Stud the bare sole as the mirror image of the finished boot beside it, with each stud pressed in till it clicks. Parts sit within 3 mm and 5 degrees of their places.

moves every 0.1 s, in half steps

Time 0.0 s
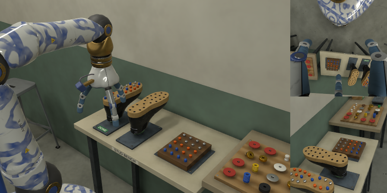C528 R468622446500600501457500590142t500418647i571541647m429541647e422559378

hold
R500504500500494500500t500506500i495497500m505497500
R500512500498486500500t500512500i490494500m510494500
R500520500498478501500i490494500m510494500
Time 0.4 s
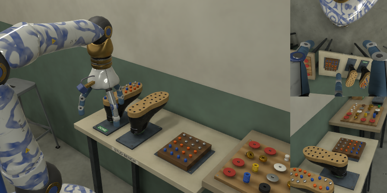C528 R467624446500600500450500587131t500427647i564537647m436537647e422559378

R500526500500472502500t500509499i491495499m509495499
R500528500500470500500t500506500i491495500m509495500
R500528500500468500500t500506500i490495500m510495500
R500526500500472500500t500506500i490494500m510494500
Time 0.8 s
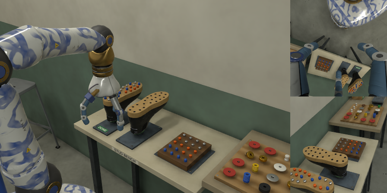C528 R467630446500600499431500573108t500435647i553531647m447531647e424559379

R500520498500476500500t500507500i490494500m510494500
R500512498500484500500t500507500i490494500m510494500
R500504500t500508500i490494500m510494500
Rt500508500i490494500m510494500
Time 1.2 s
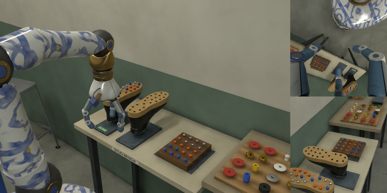C528 R468632446500600499425500566084t500444647i541524647m459524647e424559379

Rt500509500i490494500m510494500
Rt500509500i489494500m511494500
Rt500509500i489494500m511494500 B501501500
Rt500512500i489494500m511494500 B506507500
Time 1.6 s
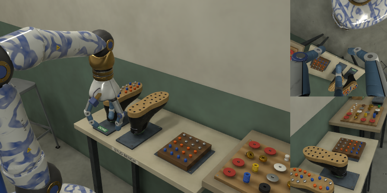C528 R468632446500600500425500566059t500455647i529517647m471517647e424559379

Rt500512500i489494500m511494500 B513516500
R501502504500500500500t500512500i489494500m511493500 B521526500
Rt500512500i495497500m505497500 B527534500
Rt500512500i495497500m505497500 B532541501
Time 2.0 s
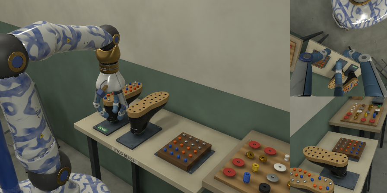C528 R471632462500600500425500566033t500470647i519511647m481511647e427559392

Rt500512500i496498500m503498500 B536545501
Rt500501500i496498499m504498499 B539548500
Rt500504498i492495496m508495496 B540550500
Rt500504500i499499500m501499500 B540549501
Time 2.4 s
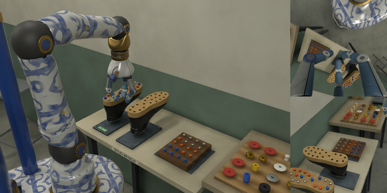C528 R477632485500600500425500566023t500476647i515509646m485509646e433559418

Rt500504499i498498499m502499499 B538546501
Rt500505498i496497498m504498498 B534542500
Rt500502501i502501501m498501501 B528536500
Rt500502500i499500500m501500500 B522528500
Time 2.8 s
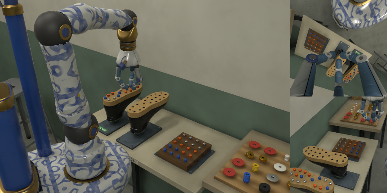C528 R482633509500600499425500566013t500482645i511506645m488507645e438559441

Rt500503499i497498498m504498498 B515519500
Rt500500501i503502501m497502501 B508509500
Rt500499501
hold
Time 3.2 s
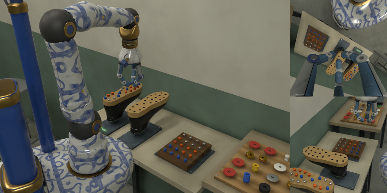C528 R483632515500600500425500566018t500482647i514508646m486508646e440559448

Rm498501501
hold
hold
R505500497
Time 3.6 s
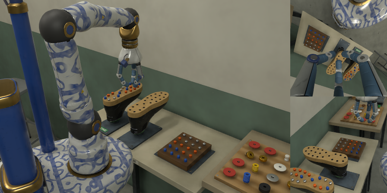C528 R483632515500600500425500566020t500482647i516509646m485509646e440559448

R525508490500498500500
R550518481500496500500
R573530470500494500500
R586538465500494500500
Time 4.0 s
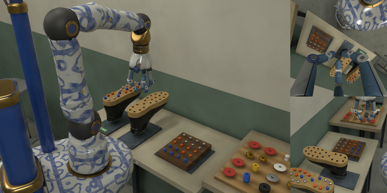C528 R496637510499600500423500563020t500482647i516509646m485509646e442558450

R591544462500494500500
R591550464500492498500
R586558465500490498500
R582564466500490498500
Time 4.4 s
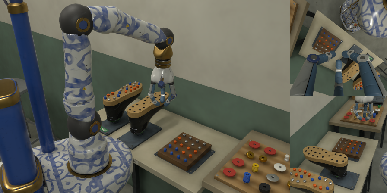C528 R513647503499600500419499559020t500482647i516509646m485509646e450558460

R577572469500492498500
R569578471499492498500
R561586476499490498500
R552592480500490498500
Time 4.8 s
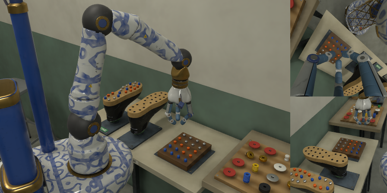C528 R530667496499600499415499552020t500482647i516509646m485509646e464561472

R541598483500492498500
R532602487500492498500
R520594493500494498500
R511582496500494498500
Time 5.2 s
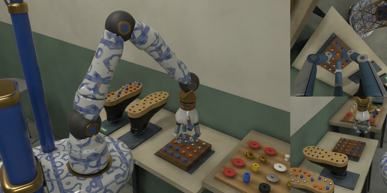C528 R536688493499600499412500548020t500482647i516509646m485509646e479568481

R504560499500494498500
R500540500502494499500
R500520500
hold
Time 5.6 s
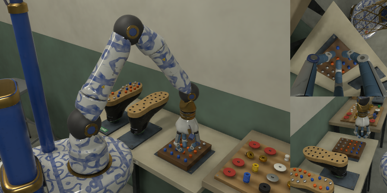C528 R537696493500600500410500545020t500482647i516509646m485509646e485572483

hold
hold
hold
R502516500e507510514
R501534502e518518519
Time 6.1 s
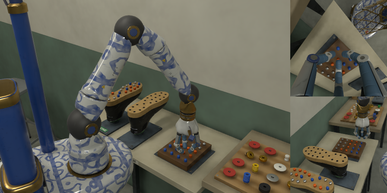C528 R537698493500600500411500545020t500482647i516509646m485509646e486572484

R503540503
R502538500
R500538500
R500538500
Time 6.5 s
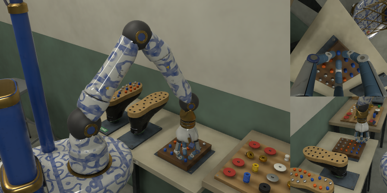C528 R537707494500600500411500545020t500482647i516509646m485509646e491577487

R500530500
R500518500
R500508500
hold
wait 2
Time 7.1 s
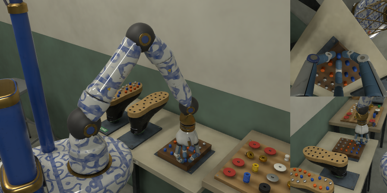C528 R537710494500600500411500545019t500483647i516509646m485509647e494579487

hold
R500504500t500499501m499500501
R500502500
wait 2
Rt500502500i498499500m502498500
Rt500505500i496498500m504497500
hold
R498502501t500505500i496497500m504497500
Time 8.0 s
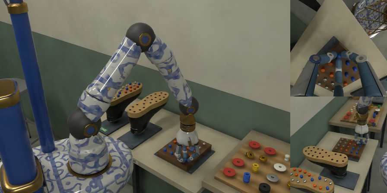C528 R538710494500600500411500545012t500487647i513508647m488507647e494579487

Rt500505500i496497500m504497500
Rt500501500i500499500m504498500
Rt500502499i498499499m502499499
Rt500505497i493496496m506497496
Rt500509496i489494494m509495494
Rt500509495i488493493m511494493
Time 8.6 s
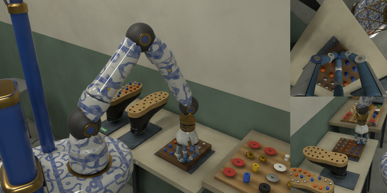C528 R537710494500600500411500545008t500488647i511507647m490506646e494579487

R498500500m510494494
R498494500
R500482500
R500468500
